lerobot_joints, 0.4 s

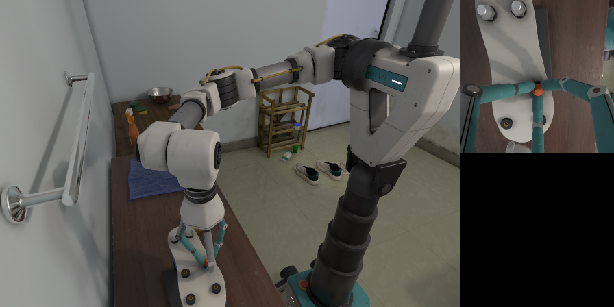R joints 80 8 -82 72 -102 93 93, 532 112 178, 0 0 -100, -87 49 0, 10, tips 0 -11 199, 10 6 199, -10 7 199. Torso joints 434. Base. Camera 585 476 701, -24 -81 -54, -96 29 0
{"j1.pos": 80.0, "j2.pos": 7.5, "j3.pos": -81.9, "j4.pos": 72.3, "j5.pos": -102.0, "j6.pos": 93.2, "j7.pos": 92.9, "grip.pos": 6, "thumb_x.pos": 0.0, "thumb_y.pos": -10.8, "thumb_z.pos": 198.5, "index_x.pos": 10.3, "index_y.pos": 5.7, "index_z.pos": 199.2, "middle_x.pos": -9.9, "middle_y.pos": 6.8, "middle_z.pos": 199.1, "t1.pos": 434.0, "forward.pos": 0.0, "left.pos": 0.0, "turn_left.pos": 0.0}

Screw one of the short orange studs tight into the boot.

{"j1.pos": 78.4, "j2.pos": 7.5, "j3.pos": -79.3, "j4.pos": 72.7, "j5.pos": -104.2, "j6.pos": 94.8, "j7.pos": 141.7, "grip.pos": 6, "thumb_x.pos": 0.0, "thumb_y.pos": 5.8, "thumb_z.pos": 191.6, "index_x.pos": -12.7, "index_y.pos": -7.4, "index_z.pos": 188.2, "middle_x.pos": 12.1, "middle_y.pos": -7.6, "middle_z.pos": 188.0, "t1.pos": 434.1, "forward.pos": 0.0, "left.pos": 0.0, "turn_left.pos": 0.0}
